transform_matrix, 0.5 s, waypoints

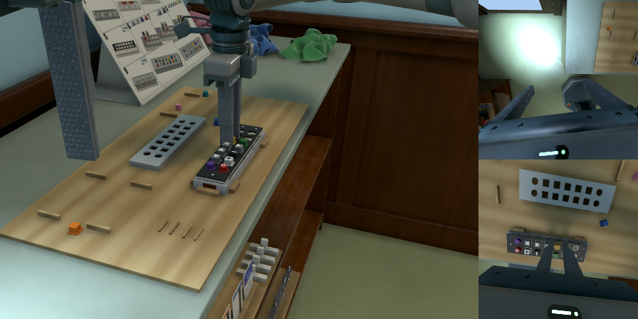R 526 -298 49, 0 0 -100, -15 -99 0, 23. L 540 260 283, 0 0 -100, 0 -100 0, 128. Base. Camera 358 489 459, 16 -85 -50, -98 -19 1
right matrix: 0.989 -0.150 -0.002 0.526 -0.150 -0.989 0.003 -0.298 -0.002 -0.003 -1.000 0.049; gripper: 0.023
left matrix: 1.000 0.000 -0.002 0.540 0.000 -1.000 0.001 0.260 -0.002 -0.001 -1.000 0.283; gripper: 0.128
base: 0.000 0.000 0.000

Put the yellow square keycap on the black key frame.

right matrix: 0.989 -0.150 -0.001 0.526 -0.150 -0.989 -0.002 -0.299 -0.001 0.002 -1.000 0.075; gripper: 0.015
left matrix: 1.000 0.000 -0.002 0.540 0.000 -1.000 0.000 0.260 -0.002 0.000 -1.000 0.283
